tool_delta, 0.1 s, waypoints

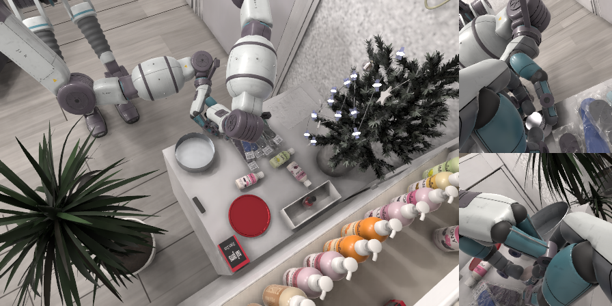R 63 918 484, 66 39 -65, -70 -1 -72, 9, tips 22 36 153, 24 75 155, 9 55 78. L 64 912 478, 0 100 -1, 63 -1 -78, 10, tips 26 -37 133, 26 -79 135, 9 -55 79. Camera 932, 10 91 39, 99 -11 0

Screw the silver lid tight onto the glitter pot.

R499501501500500500491t502526491i504474490m500500500 L500500503500501505490t500485495i502514494m500500500
